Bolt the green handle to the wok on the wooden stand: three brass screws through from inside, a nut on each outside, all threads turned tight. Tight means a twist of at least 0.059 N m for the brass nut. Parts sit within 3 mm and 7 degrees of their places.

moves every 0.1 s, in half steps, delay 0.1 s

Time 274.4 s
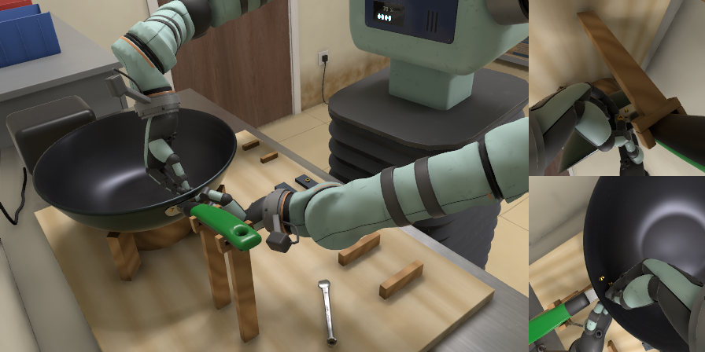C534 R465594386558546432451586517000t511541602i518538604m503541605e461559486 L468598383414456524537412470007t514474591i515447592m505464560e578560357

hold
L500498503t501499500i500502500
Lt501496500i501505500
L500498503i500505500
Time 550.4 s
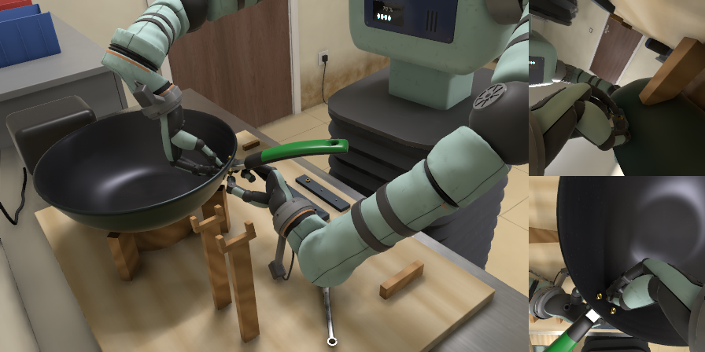C534 R475597405586546479454588508000t511538603i518544605m504544605e460555487 L480599404409466524470512405002t514471591i515450592m505464562e565564365

Lt500497500i501506500
L504498501t500502499i501506499m500499501
L504498501496498502500t500500499i500502498
L502496501471484515500t501497498i501503497m500500499
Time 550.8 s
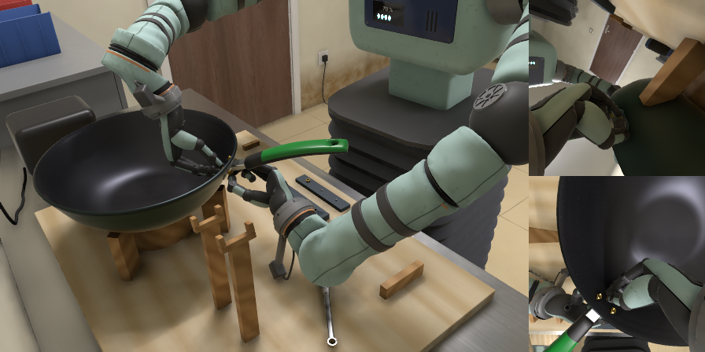C534 R475597405586547479454588508000t511538603i518544605m504544605e460555487 L480600405409466524471511405000t514472590i516454592m505464562e565563365

L502498501444468527500t501496498i501504497m500500497
L503498502431464531500t501494498i501506497
L502498501428464531500m500500497
L502498501427468532500t500494498i501506497m500500497e506468489
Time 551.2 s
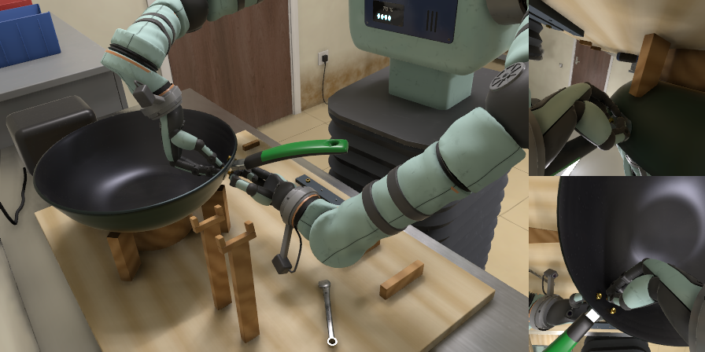C534 R475597405586546479454588508000t511538603i518544605m504544605e460555487 L480600405411458519495468406000t515471590i516454592m505463560e567557361

L502498501430472529500t500493497i501507496
L503498502457484517500i502508496m500500497
L503496502485494506500t500492496i502508495
Lt500491495i502509495m500500498
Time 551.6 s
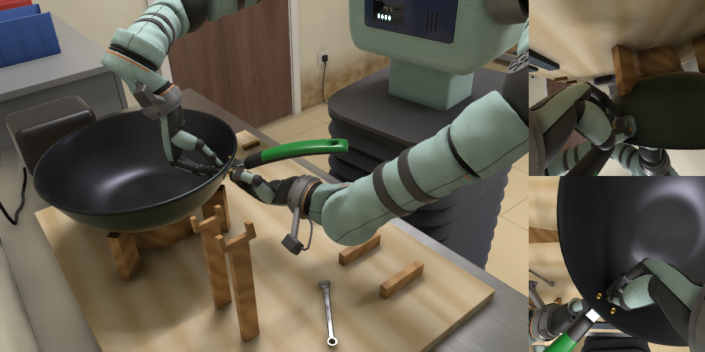C534 R475597405586546479454588508000t511538603i518544605m504544605e460555487 L480600405416452523518434427000t515471590i518455592m505463556e570552359

hold
Lt500493497i499507496m500500499
L503494500t500497499i502503498
L501492498t501500500i502500500m500500501
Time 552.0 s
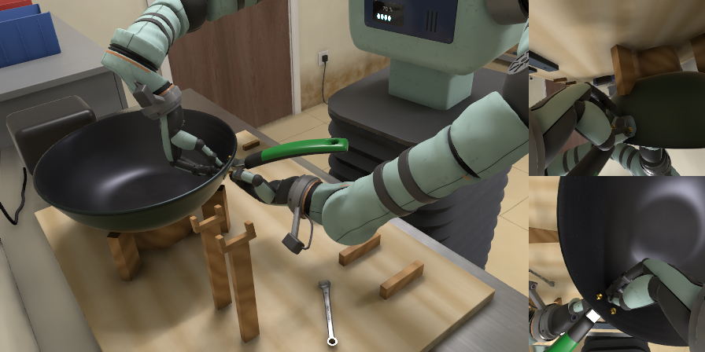C534 R475597405586546479454589508000t511538603i518544605m504544605e460555487 L480600405416452523518434427000t515471590i516454592m505463555e570552359

Lt500501500i502499500
L500494500504502498500t500503500i502498500
L502494501530514487500t499504500i501498500
L503494500558526477500t499506501i501494500m500500501
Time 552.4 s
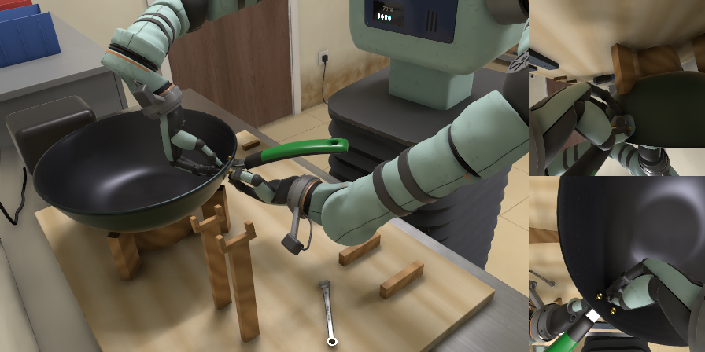C534 R475597405586547479454588508000t512538603i518544605m504544605e460555487 L480600405415452522515438423001t516471590i518453592m505463556e570551359

L503496500572532469500i500494500
L504496501573534468500t500501500i500496500m500500502
L504496498571536466500t500498500i498499500m500500504
L504496498566536470500m500500504
